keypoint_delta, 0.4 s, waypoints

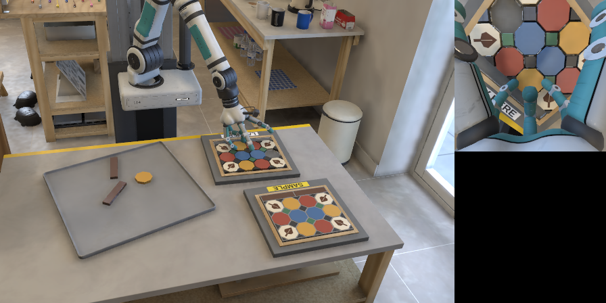R 108 918 1362, 30 93 -20, -95 29 -8, 97, tips 0 -119 127, 111 -36 130, 18 24 149, 12 -17 93, -30 -10 149. Base. Camera 969, 4 58 82, 100 -6 0

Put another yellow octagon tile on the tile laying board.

R500500500505498501494502500t500500500i500500500m505507500r500500500l490497500 B500500500
